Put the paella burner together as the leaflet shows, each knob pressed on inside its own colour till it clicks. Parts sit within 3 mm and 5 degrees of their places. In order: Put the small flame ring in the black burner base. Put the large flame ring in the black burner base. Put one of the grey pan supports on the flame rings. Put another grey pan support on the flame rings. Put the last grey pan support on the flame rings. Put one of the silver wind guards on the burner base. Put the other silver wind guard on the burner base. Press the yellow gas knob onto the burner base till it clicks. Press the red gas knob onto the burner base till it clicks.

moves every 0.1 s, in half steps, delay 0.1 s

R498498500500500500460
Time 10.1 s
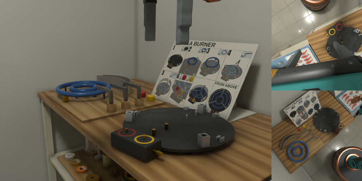C515 R514507371500600500461500592110

R493500509500498498460
R486506521502496498460
R476512542502494496460
R467518561503492494470
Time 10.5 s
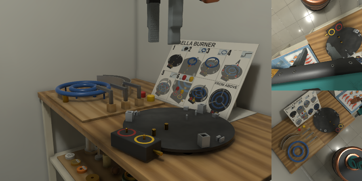C515 R512508374501600500460500591045

R459524582505488491500
R449530599505484490500
R442532612507482487500
R438536620507482487500
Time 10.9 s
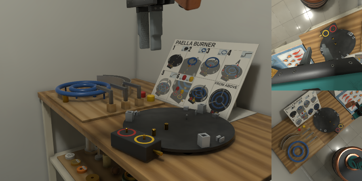C515 R505513388506600503453501588036

R437536622509482487500
R437538624509482489500
R435538624509480489500
R435538626511480489500
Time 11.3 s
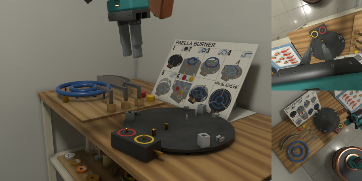C515 R497518405511599506445501584036

R435536626511480489500
R435536626511480489500
R435538626511482489500
R435538626511482489500
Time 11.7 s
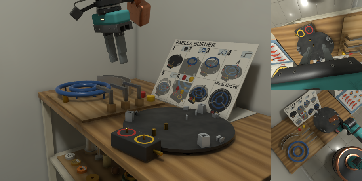C515 R486525428517598513435501576036

R435538626511482491500
R435538624513480491500
R435538624513480491500
R435536624513480491500
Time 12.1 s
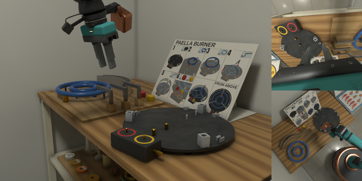C515 R478531445521596519429501570036

R435536626513480491500
R435538626513480491500
R435538626513480493500
R433536627513480493500
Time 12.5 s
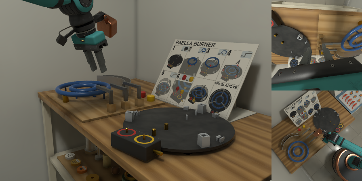C515 R468537465523593528422501562036

R433536627513480493500
R433536627513480493500
R435536626513480493500
R435536626513482493500
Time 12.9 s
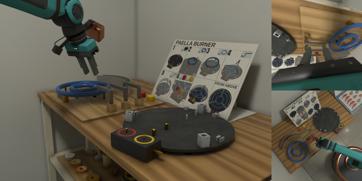C515 R457544488524590537415501553036

R435536626514482495500
R433536627516480495500
R433536627516480495500
R433536625516480495500
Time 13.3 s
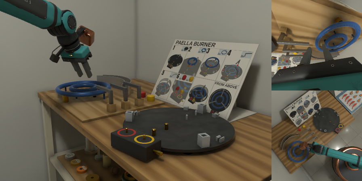C515 R448550506523587544411501545036

R433536625516480495500
R435536626516480495500
R435534624514480495500
R437534620514482497500
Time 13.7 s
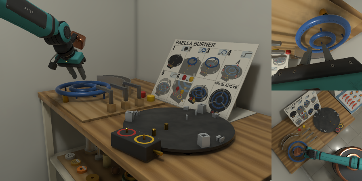C515 R437556526520582553406501535036

R442530610514482497500
R448526597512484499500
R459520576510488499500
R469516559508490499500
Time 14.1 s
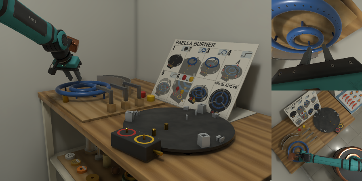C515 R428561545516578560403500526036

R479508538
hold
hold
hold
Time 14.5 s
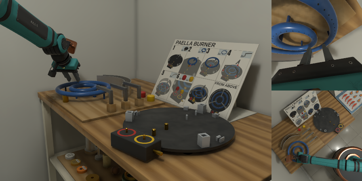C515 R425563550515577562403500523036

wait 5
R498494496
hold
hold
hold
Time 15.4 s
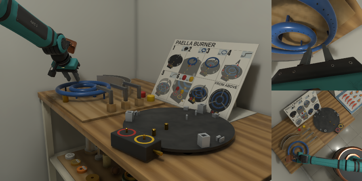C515 R425563550515577562403500523036

R500496496
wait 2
R500508498
R500522498
R500536498
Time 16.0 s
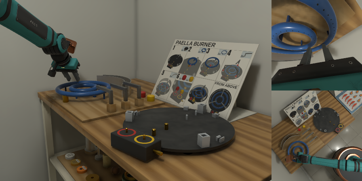C515 R425563549515577562403500523036

R500544498
R500546498
R500546498
R500542496
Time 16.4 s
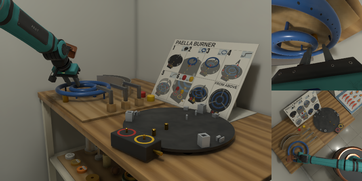C515 R425569549515577562403500523036

R500540496
R500524498502500500500
hold
hold
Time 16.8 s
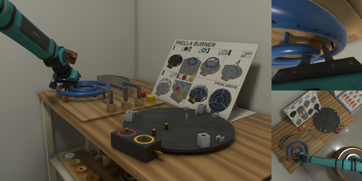C515 R426576549515577562403500523036

hold
hold
R498496498500500500464
hold
hold
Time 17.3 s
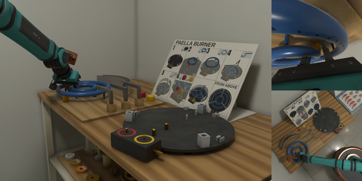C515 R426576549515577563403500523032

hold
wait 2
R500480498
R500460498
R500434498
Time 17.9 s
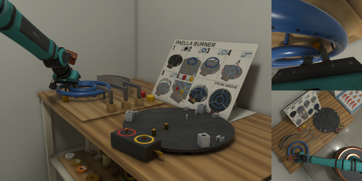C515 R425575549514577563403499523024

R500412496
R502388496500500498500
R505374490500498498500
R520370472500492498500
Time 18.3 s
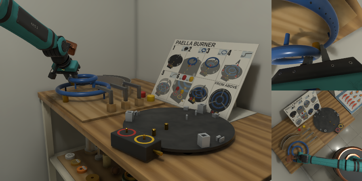C515 R426562549515577562403500523024

R538382450500484498500
R560414426500476498500
R576444409502472500500
R585472398500468500500
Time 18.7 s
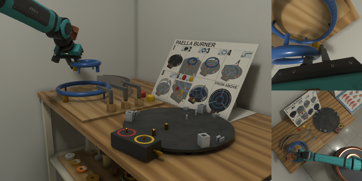C515 R432546541509577563401500515024

R589486394500466500500
R591492391500466498500
R591494391500466498500
R590496389500466498500
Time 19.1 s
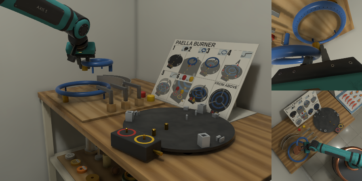C515 R446544525497577564400500496024

R590494389500466498500
R590496387500464498500
R590496387500464498500
R590496387500464498500
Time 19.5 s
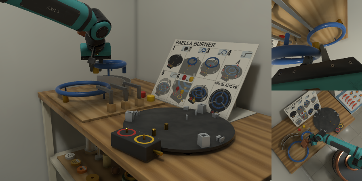C515 R460543508485576563403500477024

R592496387498466500500
R592498387498466500500
R592498387498466500500
R592498387498466498500
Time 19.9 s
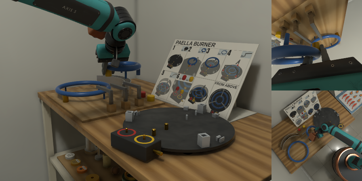C515 R475543490473576559409500459024

R592498387498466498500
R592498387498464498500
R592498385498464498500
R594498385498464498500
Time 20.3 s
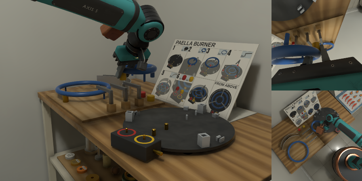C515 R489543473463576553418501442024

R594498385498466500500
R594498385498466500500
R594502385498466500500
R592512387498466498500
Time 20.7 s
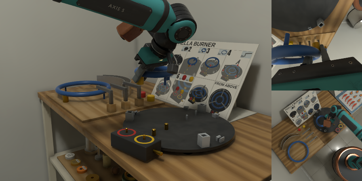C515 R504543455454576545431501428024

R589526392498466498500
R576554407498470498500
R560578426498476500500
R540592450
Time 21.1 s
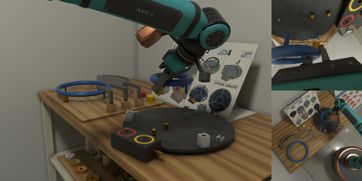C515 R517548438447576537444501417024

R522590472
R509574487498496498500
R501556494
R500534498
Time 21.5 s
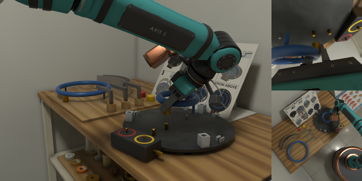C515 R521563434445577533449500414024

hold
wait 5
R500496500502500500500
hold
hold
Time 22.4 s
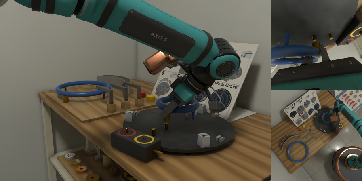C515 R521566434445577533449500414024

R498496498
hold
hold
hold
hold
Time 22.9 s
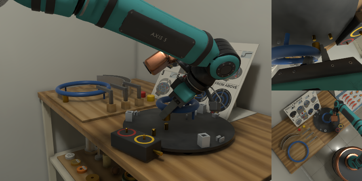C515 R521566433445577533449500414024

R498496502
hold
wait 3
R500500498
R500504500
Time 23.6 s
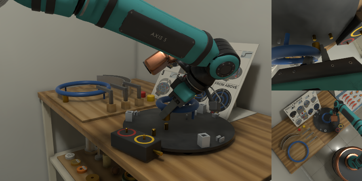C515 R521566434445577533449500414024

R500508500
R498510500
R498512500
R498512500
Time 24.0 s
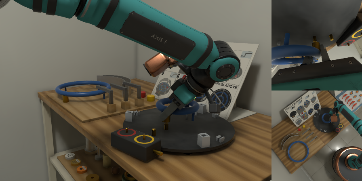C515 R521567434445577533449500414024

R500512500
R500512500
R500512500
R500512500
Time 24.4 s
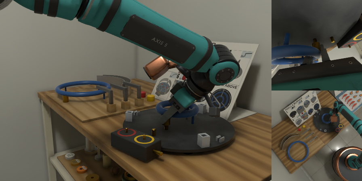C515 R521570434445577533449500414024

R498514500
R498514500
R500512500
R500512500502500500500
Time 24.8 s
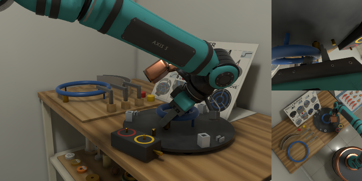C515 R521572434445577533448500414024

hold
hold
R498498500
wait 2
R498500500500500500514
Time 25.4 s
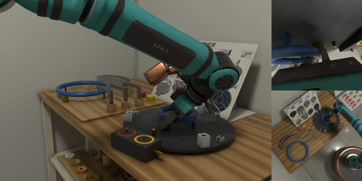C515 R521574434445576533449500414024

hold
hold
hold
R500490500
R500474500
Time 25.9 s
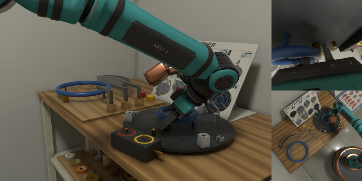C515 R521574434445576533449500414038

R498452500
R498428498
R484420505
R455428518
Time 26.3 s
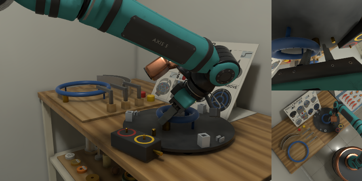C515 R521567434445576533448500414038

R423446535502498500500
R394470550
R379484557502496502500
R371494560
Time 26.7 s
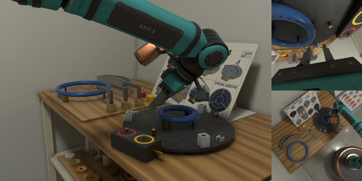C515 R512559439445576533449501414038

R367496562
R367498564500498502500
R367496566502498504500
R372496570502496504500
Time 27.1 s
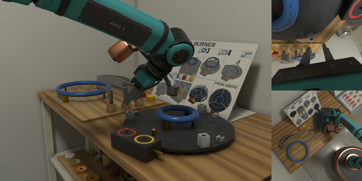C515 R492559449444576533450500413038

R374498574
R377496579
R379498585502498502500
R384496591502498504500
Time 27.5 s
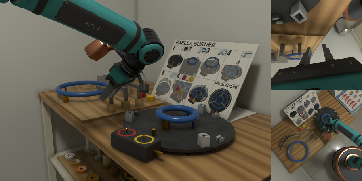C515 R472559461442575532452500412038

R388498594
R393496600502496504500
R397496604
R401496607
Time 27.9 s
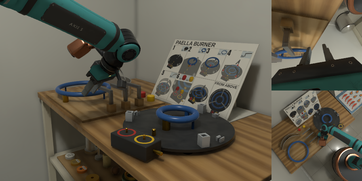C515 R454559476441574532453500412038

R406496611502498502500
R406496613502498504500
R410496613
R412496610502498504500
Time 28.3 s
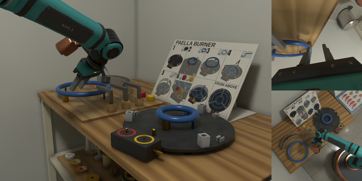C515 R439558493440574531454500411038

R419500602
R428504589504498502500
R444512567
R464522543
